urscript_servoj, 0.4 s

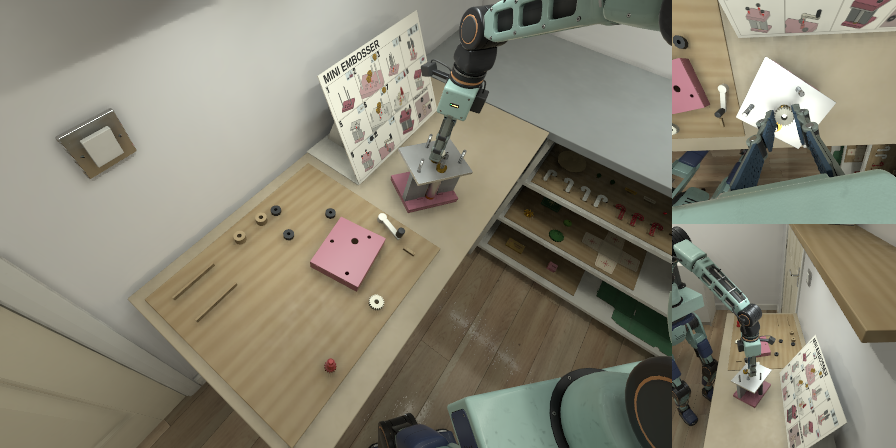R joints 12 49 16 78 -15 55 -46, 623 -19 159, 0 0 -100, 80 -60 0, 29. Torso joints 432. Base. Camera 68 356 743, 54 -14 -83, -18 -98 4
servoj([0.2095, 0.8626, 0.2866, 1.3647, -0.2667, 0.9536, -0.7951])
rq_move(201)
set_torso([0.432])
set_base([0.000, 0.000, 0.0000])

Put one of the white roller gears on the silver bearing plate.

servoj([0.2068, 0.8757, 0.2838, 1.3626, -0.2693, 0.9423, -0.7929])
rq_move(255)
set_base([0.000, 0.000, 0.0001])
